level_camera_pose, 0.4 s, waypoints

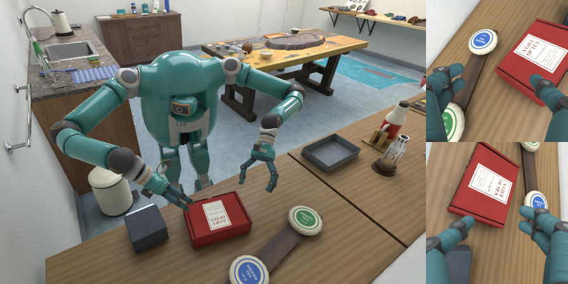R -87 616 474, 65 76 3, 56 -45 -70, 60, tips 0 -40 145, 12 38 147, -12 38 147. L 163 621 555, -26 63 -73, -80 28 53, 90, tips 0 54 146, 12 -52 146, -12 -53 147. Base. Camera 797, 1 62 79, 100 -2 0
R478654368565576503556455430060t500500500i500500500m500500500 L541655389474563427420528553090t500500500i500500500m500500500 B500500500

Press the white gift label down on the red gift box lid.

done
